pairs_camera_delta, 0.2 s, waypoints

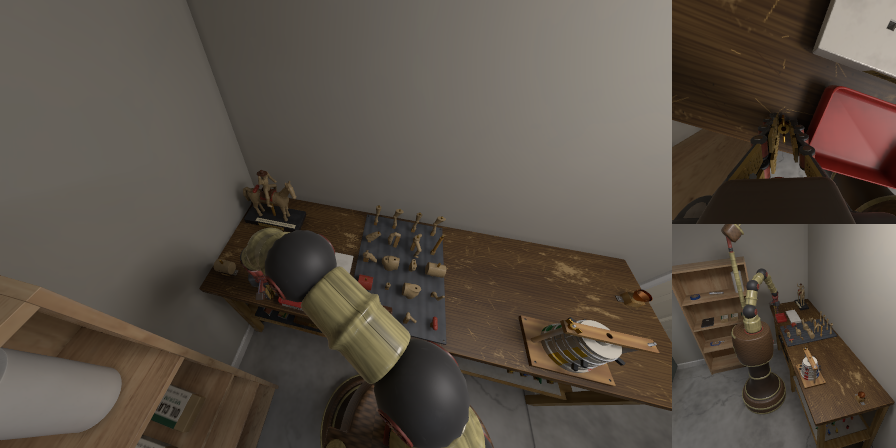R -254 272 957, -1 61 79, 99 -9 8, 16. Base. Head 16 52. Camera 1765, 0 -61 -79

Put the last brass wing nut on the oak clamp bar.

position x=+0 y=+0 z=-1 rotation rx=+0.1 ry=+0.0 rz=+0.0 grip=-7 | base forward=+0 left=+0 turn_left=+0.0
